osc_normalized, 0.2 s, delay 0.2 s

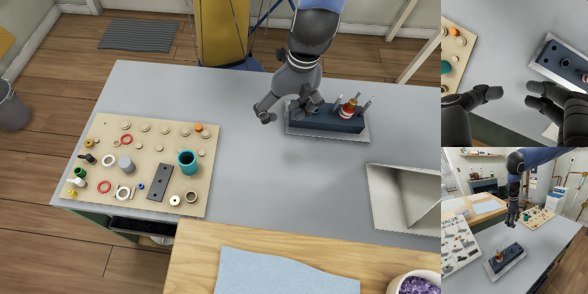R 877 -109 155, 1 -2 -100, -4 100 -2, 38, tips 0 -31 158, 15 29 160, -15 30 160. Base. Camera 1214 -357 704, -47 11 -88, 26 96 -2

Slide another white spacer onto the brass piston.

[0.015, -0.181, -0.022, 0.001, 0.002, -0.223, 0.50, 0.000, 0.000, 0.000, 0.000, 0.000, 0.000, 0.000, 0.000, 0.000, 0.000, 0.000, 0.000]
